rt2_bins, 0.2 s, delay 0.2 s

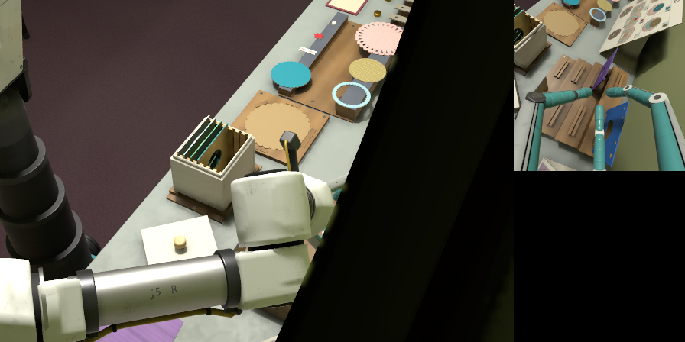R 609 17 231, 5 67 -74, 100 -8 0, 25, tips 0 -19 199, 16 10 199, -16 10 200. Base. Camera 742 -569 978, -26 61 -75, 91 41 1

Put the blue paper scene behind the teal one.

0 137 123 130 128 128 128 219 128 128 128 128 128 128 128 128 128 128 128 128
